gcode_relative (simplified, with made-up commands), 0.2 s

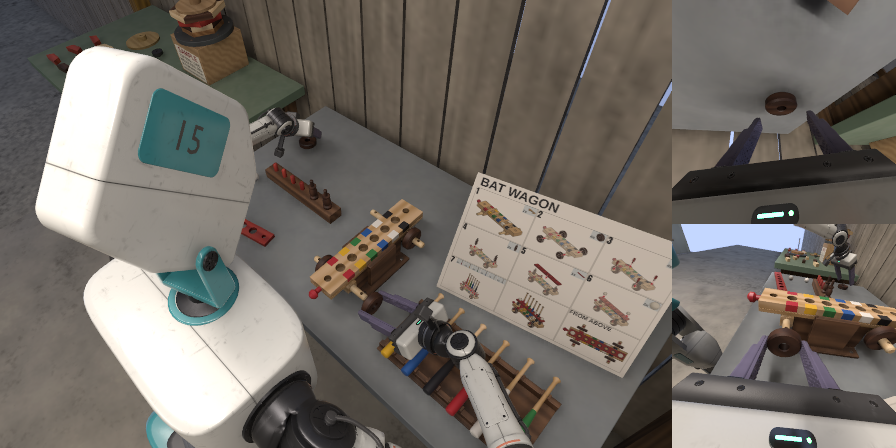R 379 -37 64, 0 91 -42, 100 0 0, 59. L 720 582 48, 60 36 -71, -51 86 0, 83. Base. Camera 2 -402 987, 41 50 -76, 71 -70 -9

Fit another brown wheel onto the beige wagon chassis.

T1 G91 G1 X0.3 Y-0.1 Z0.4 A0.0 B0.0 C0.0 S49.5
T2 G91 G1 X0.7 Y0.5 Z-0.5 A0.2 B-0.1 C0.0 S83.2
